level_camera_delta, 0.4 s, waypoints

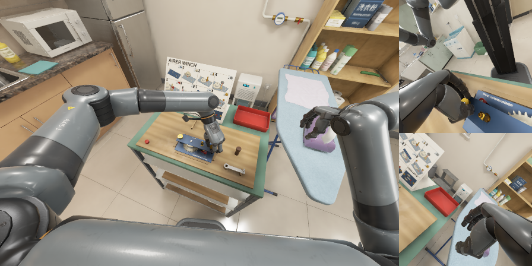R 397 380 307, -1 100 1, 25 0 97, 37, tips 17 20 124, 26 73 125, 6 74 125, -13 40 67. L 57 540 330, -1 100 1, -56 -1 83, 16, tips 20 -29 123, 24 -57 122, 6 -66 124, -14 -43 56. Camera 614, 0 79 61, 100 0 0

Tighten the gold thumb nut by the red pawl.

R501500500500500500499t500500500i500500500r500500500 L502500501500500500523t496511500i501482502m500491500r500503506
